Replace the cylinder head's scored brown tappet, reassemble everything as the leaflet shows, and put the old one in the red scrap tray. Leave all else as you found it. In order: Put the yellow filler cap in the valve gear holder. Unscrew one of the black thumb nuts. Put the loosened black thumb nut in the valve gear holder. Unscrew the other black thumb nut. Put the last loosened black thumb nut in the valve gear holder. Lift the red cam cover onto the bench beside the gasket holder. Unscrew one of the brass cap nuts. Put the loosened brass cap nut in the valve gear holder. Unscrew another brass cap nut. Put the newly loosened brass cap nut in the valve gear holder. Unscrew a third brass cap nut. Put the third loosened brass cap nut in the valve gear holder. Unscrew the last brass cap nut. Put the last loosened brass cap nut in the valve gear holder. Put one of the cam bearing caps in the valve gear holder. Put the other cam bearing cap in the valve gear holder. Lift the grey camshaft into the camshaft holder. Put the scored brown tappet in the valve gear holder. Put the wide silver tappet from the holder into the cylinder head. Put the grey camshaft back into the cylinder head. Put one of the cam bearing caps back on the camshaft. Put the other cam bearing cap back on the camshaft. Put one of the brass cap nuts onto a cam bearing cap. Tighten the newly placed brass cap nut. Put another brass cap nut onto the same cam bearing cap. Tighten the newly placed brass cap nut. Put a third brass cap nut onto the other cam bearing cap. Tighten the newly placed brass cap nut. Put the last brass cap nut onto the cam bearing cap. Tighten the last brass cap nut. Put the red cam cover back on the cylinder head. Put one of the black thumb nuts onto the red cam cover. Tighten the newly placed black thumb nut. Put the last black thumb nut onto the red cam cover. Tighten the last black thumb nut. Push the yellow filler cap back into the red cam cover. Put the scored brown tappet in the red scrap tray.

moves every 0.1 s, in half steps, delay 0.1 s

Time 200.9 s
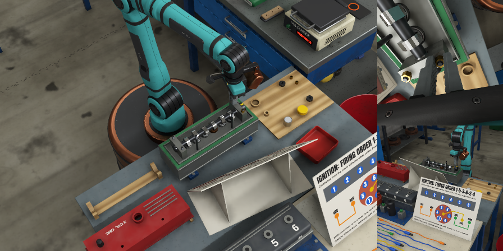C554 R513848523500600500449500586012

R499494502500372500500
R499494501501370501500
R498494501501370502500
R498494501501378502500
R498494500500418500500
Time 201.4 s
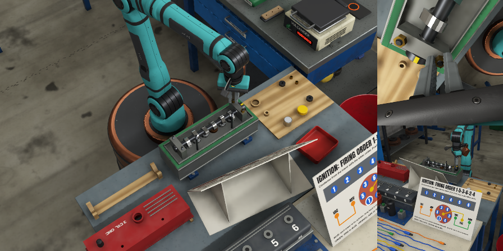C554 R513848523500600500401500511012

R498494502500460500500
hold
hold
hold
R498496501500500500514
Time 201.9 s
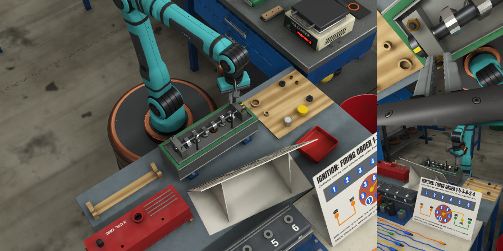C554 R513848523500600500403500474012

R498496501500508500511
R499498502500546500500
R500500500500588500500
R500500500500616500500
R498498500500624500500
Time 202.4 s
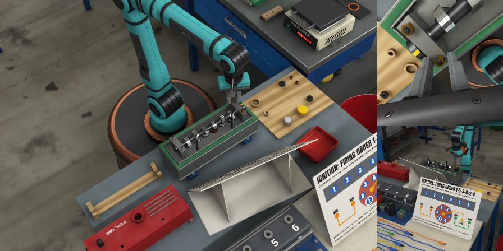C554 R513848523500600500400500499023

R498498502500626500500
R499498503500628500500
R498498501500628500500
R499498501499626499500
R499498502498626499500
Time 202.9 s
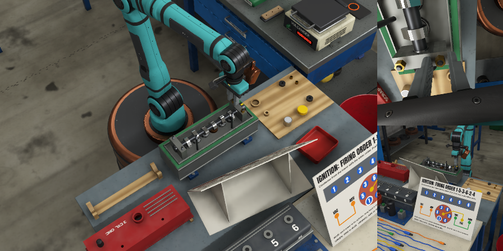C554 R513848523500600500445499584023

R499498502498626499500
R498498502500628500500
R498498502500628500500
R498498502500626500500
R499498503500626500500
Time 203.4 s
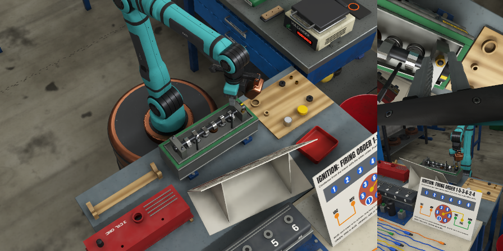C554 R513848523500600500541500591023

R498498501500626500500
R499498501499628499500
R499498502498628499500
R499498502500626500500
R498498502500626502500
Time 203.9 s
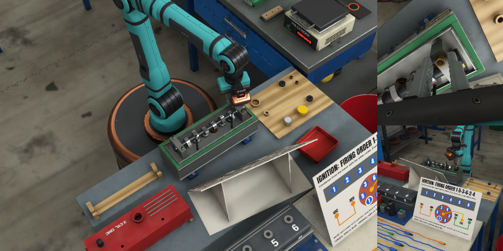C554 R513848523500600500599500514023

R498498500500626502500
R499498502500626500500
R500498500500626500500
R498498501500628500500
R499498502500628500500
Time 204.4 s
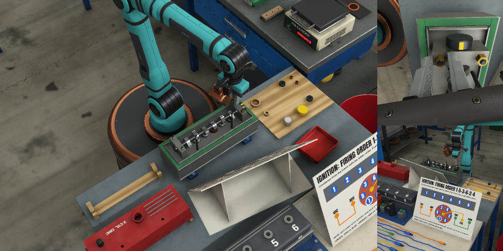C554 R513848523500600500565500424023

R499498502500628500500
R499498502500618500500
R500498502500582500500
hold
hold
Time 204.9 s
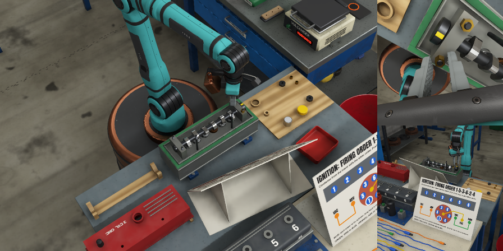C554 R513848523500600500478500402023

R498498501500500500477
hold
R498498501500500500500
hold
R498498501500492500500
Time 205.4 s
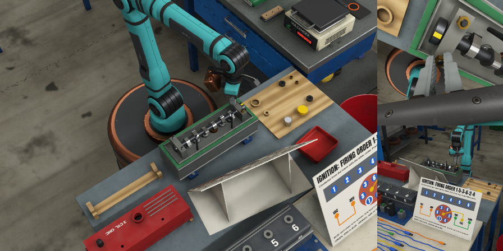C554 R513848523500600500474500404012

R498498501500456500500
R498498501500414500500
R498498500500384500500
R498498500500374500500
R498498502500374500500
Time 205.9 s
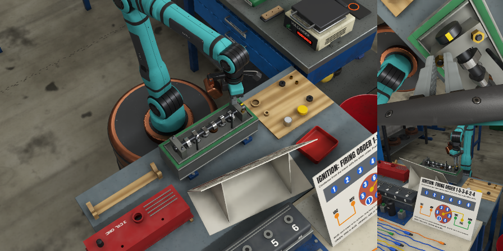C554 R513848523500600500537500407012

R497498501500374500500
R497498501500374500500
R499498501500372500500
R498496501499372498500
R498496501499372498500
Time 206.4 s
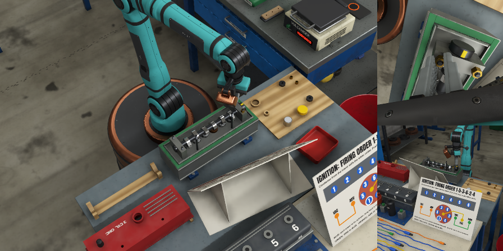C554 R513848523500600500598500481012

R498496500500374498500
R498496500500374500500
R498496500500374500500
R497496501500374500500
R499496502500374500500
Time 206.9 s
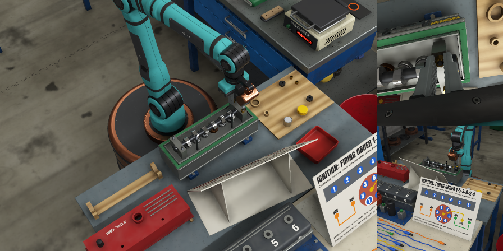C554 R513848523499600500575500566012

R499496501501372499500
R498496501502372499500
R498496501502372499500
R498496500500374500500
R498496500500374500500
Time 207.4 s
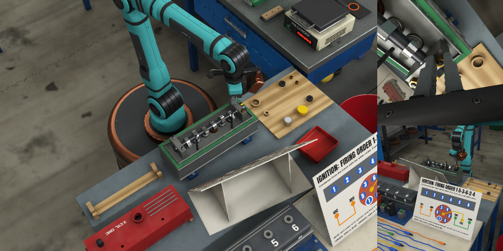C554 R513848523500600500484500599012

R498496501500374500500
R499496502500374500500
R499496502500374500500
R498496501500372500500
R498494501500372500500
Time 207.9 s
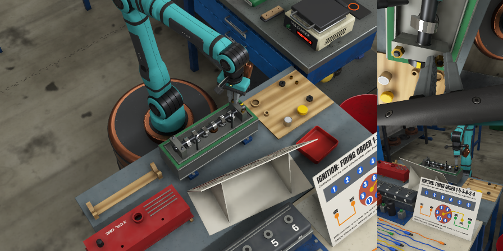C554 R513848523500600500405500531012

R498494501501380502500
R498494500500418502500
hold
R498496502500490500500
hold
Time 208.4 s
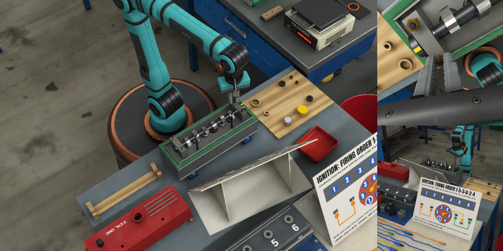C554 R513848523500600500403500475012

hold
R498496501500500500514
R498498501500508500511
R499500502500544500500
R500500500500588500500
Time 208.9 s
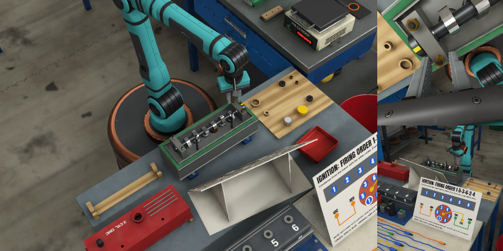C554 R513848523500600500401500483026

R500500500500616500500
R498498502500626500507
R498498502500626500500
R499498503500626500500
R498498501500626500500
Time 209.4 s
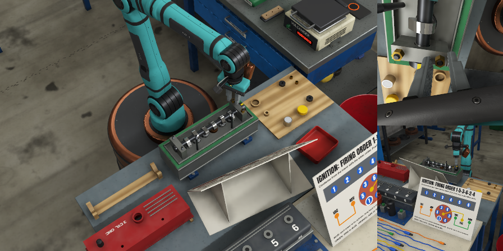C554 R513848523500600500423500563023

R499498501499626499500
R499498502498628499500
R499498502498628499500
R498498502500626500500
R498498500500626500500
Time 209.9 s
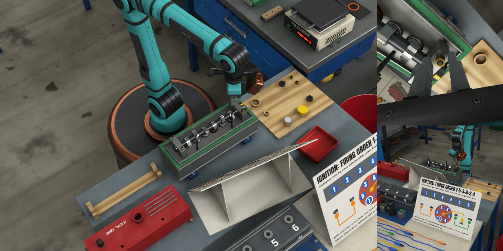C554 R513848523500600500513500599023

R498498500500626500500
R499498503500626500500
R500498503500626500500
R499498501499628499500
R499498502497628501500
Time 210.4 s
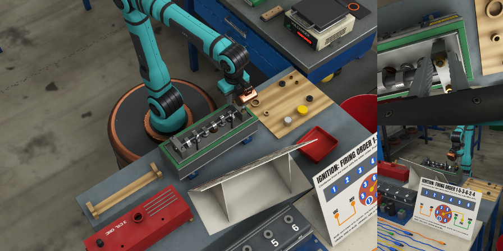C554 R513848523500600501590500543023

R499498502499628502500
R500498502500626500500
R498498500500626500500
R498498501500626500500
R498498501500626500500
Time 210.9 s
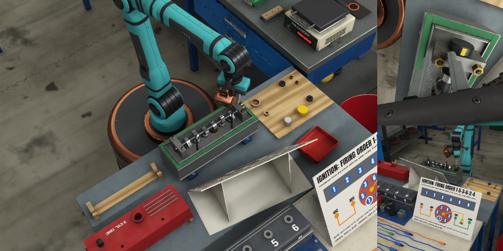C554 R513848523500600500584500446023

R498498501500626500500
R499498502500628500500
R499498502500628500500
R499498502500620500500
R498498502500582500500
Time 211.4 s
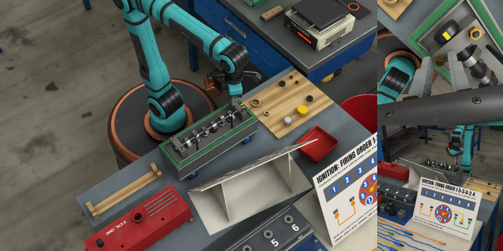C554 R513848523500600500500500400023

R498498502
hold
R499498502500500500477
hold
R498498501500500500500
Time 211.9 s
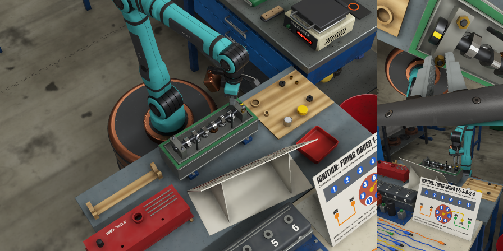C554 R513848523500600500474500404013

hold
R498498501500492500500
R498498501500456500500
R498496501500412500500
R498496500500384500500
R498496500500376500500
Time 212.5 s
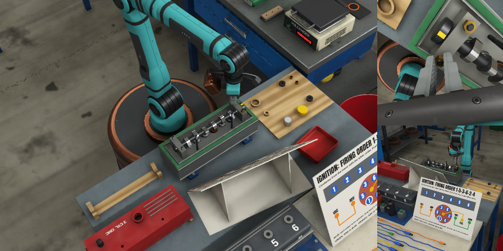C554 R513848523500600500498500400012

R500496502500374500500
R499496502500374500500
R499496502500372500500
R499496501500372500500
R498496501500372500500
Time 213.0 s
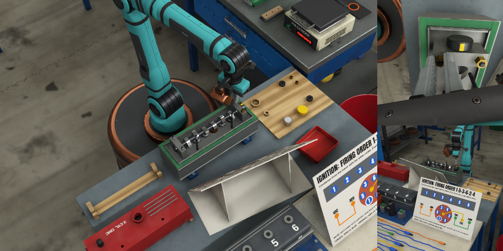C554 R513848523500600500588500453012

R498496501500374500500
R498496500500374500500
R498496502500374500500
R498496502500374498500
R497496501501374498500
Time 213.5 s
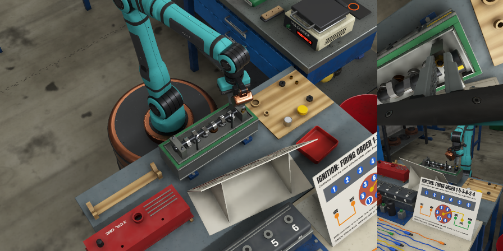C554 R513848523500600500587500549012

R499496502500372500500
R499496501500372500500
R498494501500372500500
R498494501500374500500
R498494500500374500500
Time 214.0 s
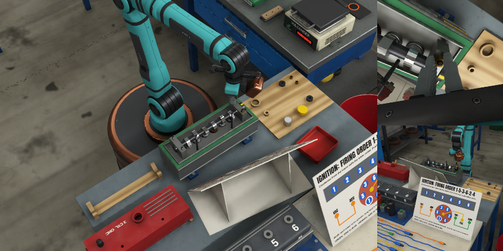C554 R513848523500600500515500599012

R498494500500374500500
R498494501500374500500
R497494501500374500500
R497494500500372500500
R498494501500372500500
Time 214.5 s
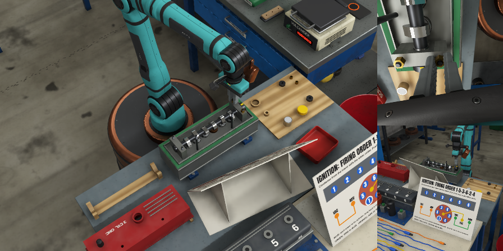C554 R513848523500600500425500566012

R498494501500372500500
R498494501500380500500
R498494500500418500500
hold
hold
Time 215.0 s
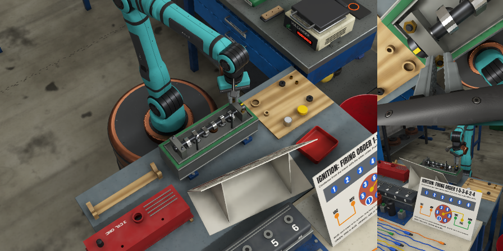C554 R513848523500600500402500479012

hold
R498494499500500500500
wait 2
R498496499500502500515
R498498499500508500511
R498498501500546500500
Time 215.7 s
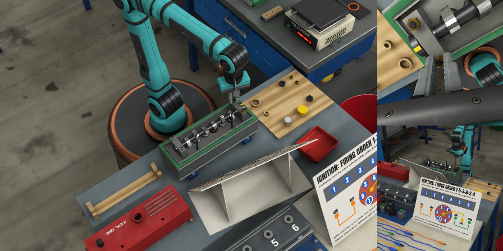C554 R513847523500600500403500475027

R500500502500588502500
R500498502500616500500
R500498502500626500500
R498498502500626500500
R499498503500626500500
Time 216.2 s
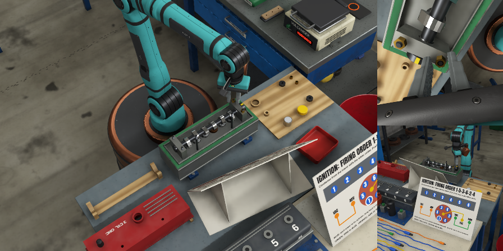C554 R513848523500600500407500537023

R498498501500626500500
R499498501499628499500
R497498501498628499500
R497498501498628499500
R498498502500626500500
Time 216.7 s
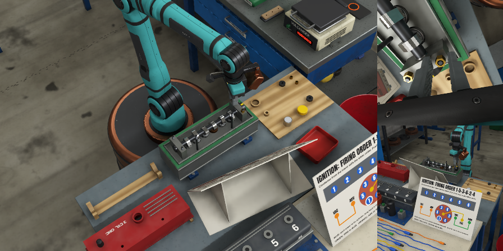C554 R513848523500600500482500598023

R500498502500626500500
R500498502500626500500
R499498503500626500500
R498498501500626500500
R499498501500628500500
